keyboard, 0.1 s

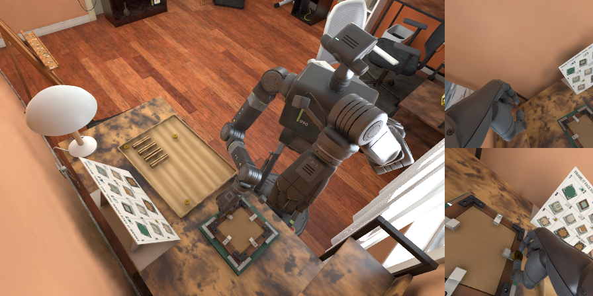R 111 1088 453, 0 100 -1, -79 -1 -61, 10, tips 17 29 107, 18 63 108, 7 44 63, -10 41 56, -22 41 51. L 176 524 258, 0 100 0, 75 0 66, 6, tips 17 -32 106, 18 -62 108, 6 -43 74, -10 -41 66, -22 -39 59. Base. Camera 1145, 7 81 59, 100 -8 0

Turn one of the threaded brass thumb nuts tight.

R> z2 thumb 0 -1 0 L> x1
